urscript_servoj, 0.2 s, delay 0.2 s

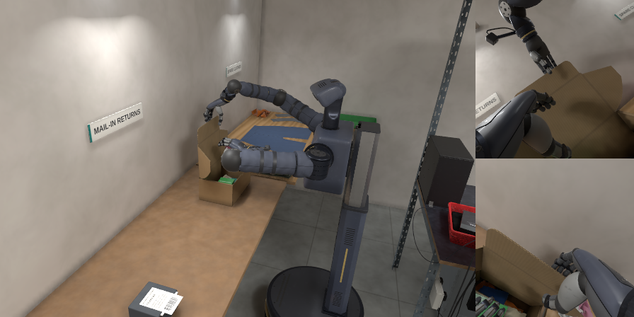R joints 111 22 -86 76 76 -85 54, 646 -82 1172, 0 -1 -100, 100 -2 0, 50, tips 15 14 124, 21 79 125, 4 79 125, -13 80 121, -27 82 110. L joints 94 25 -109 126 -5 -85 106, 540 -19 1046, 73 -21 -65, -63 18 -76, 85, tips 15 3 124, 21 -97 125, 4 -97 125, -12 -98 122, -28 -97 106. Torso joints 665. Base. Camera -47 1505 1742, 30 -86 -41, -94 -34 3
servoj([1.9340, 0.3911, -1.5062, 1.3267, 1.3186, -1.4756, 0.9502]) # right
rq_move(122) # right
set_thumb([0.015, 0.014, 0.124]) # right
set_index([0.021, 0.079, 0.125]) # right
set_middle([0.004, 0.079, 0.125]) # right
set_ring([-0.013, 0.080, 0.121]) # right
set_little([-0.027, 0.082, 0.110]) # right
servoj([1.6469, 0.4435, -1.9046, 2.2055, -0.0865, -1.4751, 1.8484]) # left
rq_move(28) # left
set_thumb([0.015, 0.003, 0.124]) # left
set_index([0.021, -0.097, 0.125]) # left
set_middle([0.004, -0.097, 0.125]) # left
set_ring([-0.012, -0.098, 0.122]) # left
set_little([-0.028, -0.097, 0.106]) # left
set_torso([0.665])
set_base([0.000, 0.000, 0.0000])

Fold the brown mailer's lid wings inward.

servoj([1.9345, 0.3904, -1.5073, 1.3256, 1.3192, -1.4749, 0.9499]) # right
rq_move(121) # right
set_index([0.021, 0.080, 0.125]) # right
servoj([1.5332, 0.2986, -1.9828, 1.9612, -0.3610, -1.4598, 1.9623]) # left
rq_move(10) # left
set_thumb([0.015, 0.007, 0.124]) # left
set_index([0.021, -0.101, 0.125]) # left
set_middle([0.004, -0.100, 0.125]) # left
set_ring([-0.012, -0.101, 0.122]) # left
set_little([-0.028, -0.100, 0.105]) # left
